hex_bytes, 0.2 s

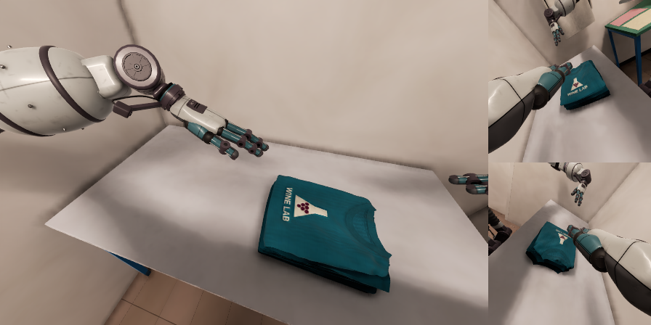R 552 296 158, -13 99 7, -89 -15 43, 33, tips 72 128 91, 37 177 119, 6 186 131. L -74 299 340, 15 99 -3, -98 15 16, 35, tips 73 -128 92, 38 -177 119, 7 -189 125. Base. Head 9 43. Camera 558, 0 68 73, 100 0 0

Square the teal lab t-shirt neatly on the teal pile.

done
